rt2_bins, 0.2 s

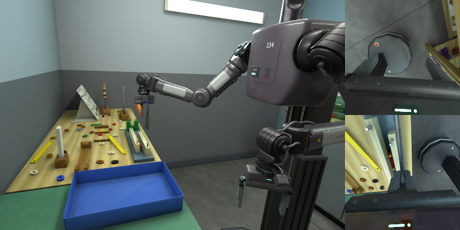R 556 -403 951, -4 29 -96, -99 -15 0, 12. L 222 241 850, 0 0 -100, 93 -36 0, 110. Base. Camera 579 687 1252, -16 -95 -26, -99 15 5

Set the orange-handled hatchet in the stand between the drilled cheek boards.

0 128 128 128 128 128 128 255 128 128 128 128 128 128 0 128 130 127
